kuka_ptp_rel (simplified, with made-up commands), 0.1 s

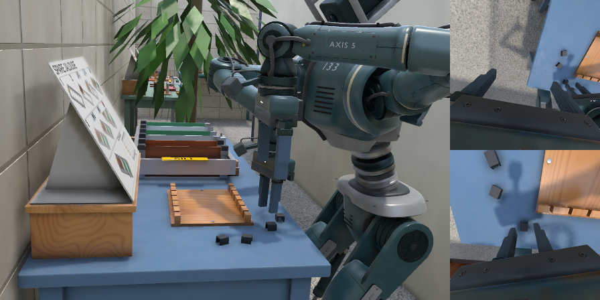R joints 92 -12 -103 99 -93 76 93, 273 136 62, 4 1 -100, 32 -95 0, 34. L joints -13 105 25 122 108 -91 37, 338 362 224, 0 1 -100, 0 -100 -1, 110. Torso joints 362. Base. Camera 550 1095 417, -17 -96 -22, -99 16 5

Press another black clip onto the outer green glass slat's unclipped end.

R: PTP_REL {A1 -0.14, A2 -0.15, A3 0.22, A4 -0.11, A5 0.49, A6 0.26, A7 3.41}
L: PTP_REL {A1 0.03, A2 0.03, A3 0.03, A4 -0.06, A5 0.06, A6 -0.04, A7 -0.05}
